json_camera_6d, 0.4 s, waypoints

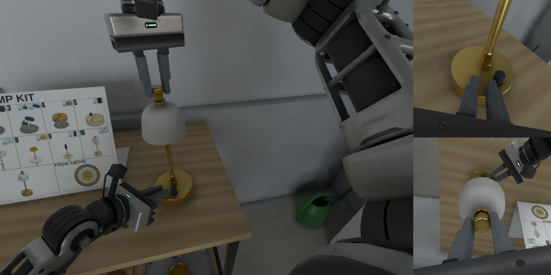R -97 -96 342, 0 81 59, -84 32 -44, 24. L -123 147 471, 47 -2 88, 84 33 -44, 12. Base. Head -34 36. Camera 1245, 0 -81 -59
{"right": {"position": [-0.097, -0.096, 0.342], "rotation": [0.540, 0.499, -0.677, -0.841, 0.320, -0.436], "gripper": 0.024}, "left": {"position": [-0.123, 0.147, 0.471], "rotation": [0.282, -0.944, -0.170, 0.837, 0.329, -0.438], "gripper": 0.012}, "base": [0.000, 0.000, 0.000], "head": [-0.594, 0.633]}

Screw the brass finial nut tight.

{"right": {"position": [-0.097, -0.097, 0.343], "rotation": [-0.285, 0.570, -0.771, -0.959, -0.168, 0.230], "gripper": 0.015}, "left": {"position": [-0.124, 0.156, 0.476], "rotation": [0.291, -0.946, -0.144, 0.837, 0.325, -0.440], "gripper": 0.012}, "base": [0.000, 0.000, 0.000], "head": [-0.594, 0.633]}
